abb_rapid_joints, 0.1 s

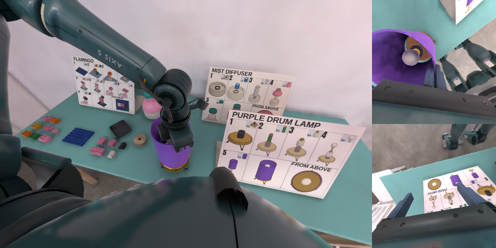R joints 43 94 -13 129 -68 111 -139, 274 -370 355, 0 0 -100, 0 100 0, 110. L joints 126 27 -123 132 -73 60 38, 302 95 225, 0 1 -100, -79 -61 0, 3. Torso joints 428. Base. Head 14 49. Camera 105 19 573, 64 16 -75, 25 -97 0
T_ROB_R: MoveAbsJ [43.2,94.2,-13.3,128.9,-67.7,110.9,-139.0], vmax, fine, tool0;
T_ROB_R: g_MoveTo 110.0;
T_ROB_L: MoveAbsJ [126.2,26.9,-123.0,131.6,-72.9,59.7,38.1], vmax, fine, tool0;
T_ROB_L: g_MoveTo 3.1;
Set_torso [427.8];
Set_base [0.0,0.0,0.0];
Set_head [14.2,48.7];

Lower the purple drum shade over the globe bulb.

T_ROB_R: MoveAbsJ [43.3,94.5,-13.5,129.0,-67.6,110.5,-139.2], vmax, fine, tool0;
T_ROB_L: MoveAbsJ [125.3,26.1,-124.2,131.8,-74.9,58.4,39.5], vmax, fine, tool0;
T_ROB_L: g_MoveTo 0.2;
Set_base [-0.1,0.1,0.0];
